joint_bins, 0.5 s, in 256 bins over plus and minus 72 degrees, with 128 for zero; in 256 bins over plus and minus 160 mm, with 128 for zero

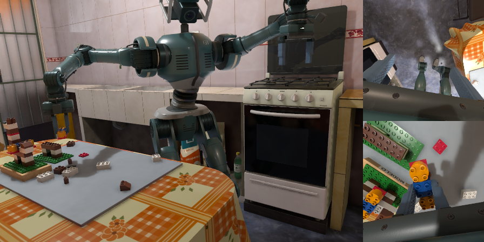R joints 81 137 -101 112 -91 72 -20, 91 -596 150, 0 -1 -100, 9 100 -1, 30. L joints 116 37 -101 80 -70 98 -137, 515 213 373, 0 0 -100, 0 -100 0, 110. Torso joints 387. Base. Camera 1267 -522 411, -91 35 -23, 37 93 -6

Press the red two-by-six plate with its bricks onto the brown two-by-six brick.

130 134 124 116 131 127 146 0 128 128 128 128 128 128 128 255 129 128 128 128
